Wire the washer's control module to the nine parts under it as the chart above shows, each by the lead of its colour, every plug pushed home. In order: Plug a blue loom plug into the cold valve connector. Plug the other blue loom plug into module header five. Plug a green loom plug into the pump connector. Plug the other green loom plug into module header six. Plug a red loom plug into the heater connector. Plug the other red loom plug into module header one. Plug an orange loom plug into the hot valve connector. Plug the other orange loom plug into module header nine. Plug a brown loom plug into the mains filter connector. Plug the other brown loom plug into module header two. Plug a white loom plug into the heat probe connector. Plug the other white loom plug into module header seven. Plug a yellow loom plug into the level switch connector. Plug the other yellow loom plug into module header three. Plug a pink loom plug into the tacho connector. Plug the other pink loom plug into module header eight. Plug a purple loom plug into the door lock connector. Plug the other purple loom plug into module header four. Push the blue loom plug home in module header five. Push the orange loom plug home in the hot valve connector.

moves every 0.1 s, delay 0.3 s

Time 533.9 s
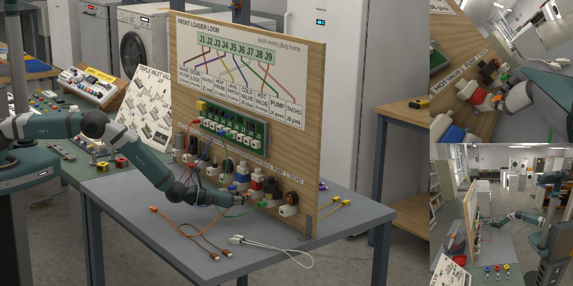C519 R523728765582516555555506417004t513533624i517559625m506545563e398661763

hold
Rt506533485i506467483
Rt506534484i506466482
R504498504
hold
R504499505
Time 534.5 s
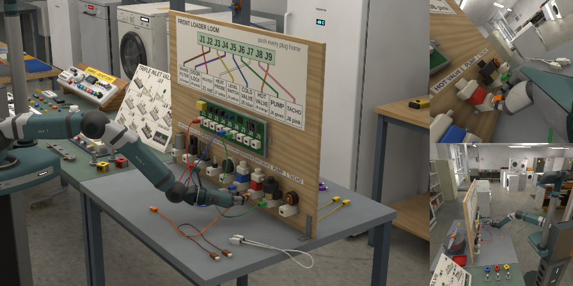C519 R523728765582516555555506417004t513533624i516559625m506545563e398662763

R505499505
hold
R505499505
R505499505500499499500
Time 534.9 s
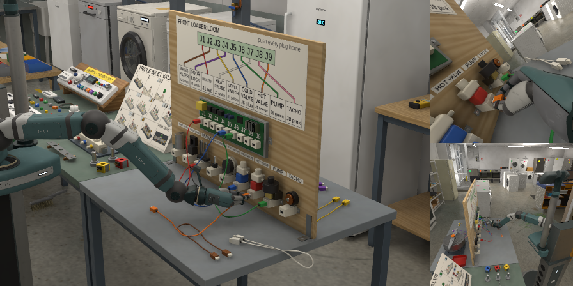C519 R523727765582516556555506417003t512534623i516559625m506545563e398662764

hold
hold
Rt508540479i509460476
R505499505t508541477i509459474
Rt508542477
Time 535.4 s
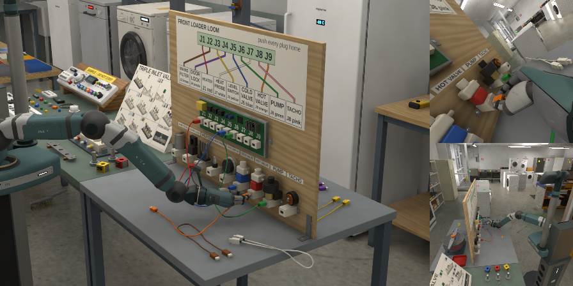C519 R523727765582516556556506417003t512534623i516559625m506545563e399662764

R505499506
R506499506i509458474
R506499507
R506499507
R507499508
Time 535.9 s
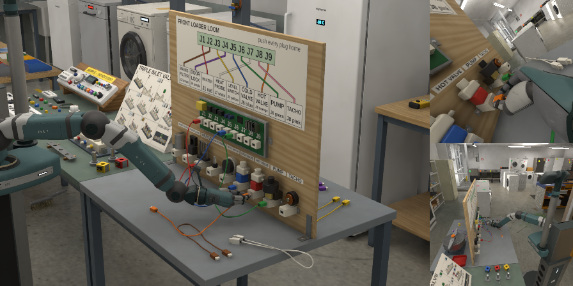C519 R523727765582516556556506417003t512534623i516560625m506545563e399662764

R508499509
hold
hold
R504499507
